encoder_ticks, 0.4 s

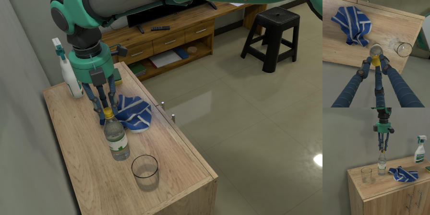R joints -68 46 17 50 0 67 -121, 384 884 1020, 0 0 -100, 16 -99 0, 30. Torso joints 144. Camera -75 538 1532, 68 26 -69, 28 -96 -8
1272,2572,2237,2615,2047,2813,672,30,144

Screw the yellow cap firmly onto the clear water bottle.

1272,2574,2241,2618,2047,2805,1209,0,143
